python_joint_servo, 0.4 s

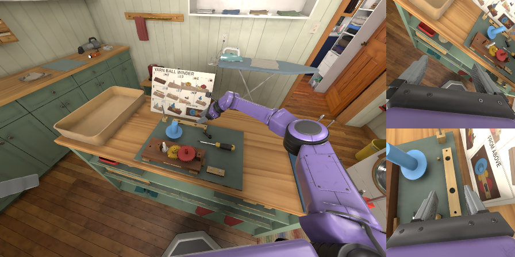R joints 94 28 70 55 127 58 -77, 703 -116 85, 26 64 -72, 92 -38 -1, 58. L joints 143 130 95 144 60 127 -22, 290 405 283, 65 -15 -74, 0 -98 19, 94. Torso joints 735. Base. Head -6 46. Camera 131 -8 593, 69 -8 -72, -11 -99 0
right.servo_j([1.643, 0.495, 1.224, 0.956, 2.214, 1.019, -1.342])
right.gripper.move(0.058)
left.servo_j([2.487, 2.267, 1.663, 2.510, 1.051, 2.221, -0.382])
left.gripper.move(0.094)
torso.move(0.735)
base.move(0.000, 0.000, 0.000)
head.move(-0.108, 0.800)

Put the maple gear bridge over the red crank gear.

right.servo_j([1.625, 0.485, 1.227, 0.945, 2.214, 1.001, -1.346])
base.move(0.000, 0.000, 0.001)
